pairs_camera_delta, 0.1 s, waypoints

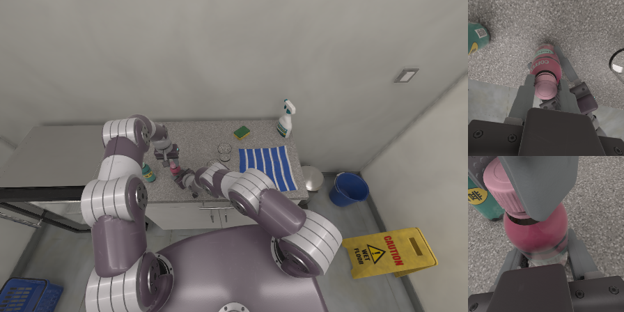R -296 97 1007, -62 -15 77, 67 -61 42, 52. L -296 36 920, 0 56 83, 100 -7 5, 31. Camera 937, 0 -57 -82

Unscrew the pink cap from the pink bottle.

R: position x=+0 y=+0 z=-1 rotation rx=-0.1 ry=+0.1 rz=+0.4 grip=-6 | L: position x=+0 y=-1 z=+0 rotation rx=+0.1 ry=-0.1 rz=-0.2 grip=-31
